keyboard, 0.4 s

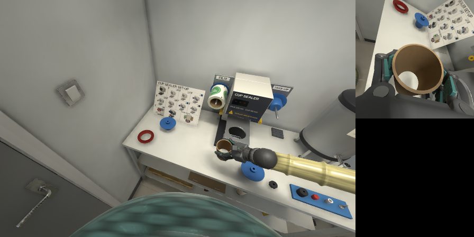R 259 664 408, -50 62 60, 59 -26 76, 80. Base. Camera 843, 0 72 70, 100 0 0

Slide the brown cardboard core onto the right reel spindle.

> d40 r39 s25 i5 q9 l8 x1
